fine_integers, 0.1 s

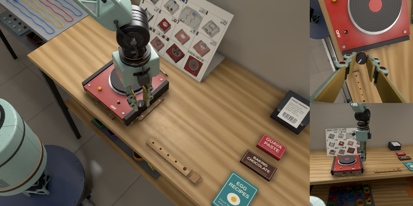R 12 -595 121, -1 -1 -100, 33 -94 1, 32. Base. Camera -534 -585 947, 54 -6 -84, -12 -99 0
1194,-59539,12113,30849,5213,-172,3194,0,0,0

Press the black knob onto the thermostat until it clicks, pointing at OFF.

3468,-55688,12558,31447,412,10,2239,-12,3,-2
